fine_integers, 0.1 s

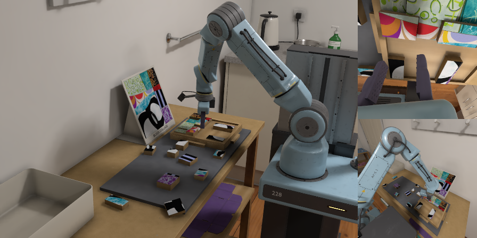R -120 -426 91, 0 -1 -100, -94 -35 0, 48. Camera 1424 166 757, -85 -38 -37, -42 91 3
-11981,-42557,9125,25791,-17850,52,4783

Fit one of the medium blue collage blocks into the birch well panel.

-5824,-40376,9125,28128,-13987,-56,3998
